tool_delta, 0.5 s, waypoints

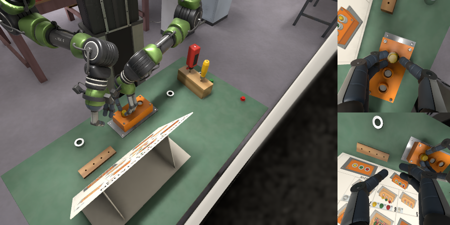R -192 572 403, 0 100 0, 29 0 96, 24, tips 0 -21 145, 12 20 147, -12 20 147. L -152 666 517, -9 94 -33, -87 8 48, 23, tips 0 21 145, 12 -20 147, -12 -19 146. Base. Camera 1604, 5 79 61, 100 -6 0

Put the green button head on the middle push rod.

R500500500500500499499t500500500i500500500m500501500 L468436466503498477508t500504500i500496499m500495500 B499500500
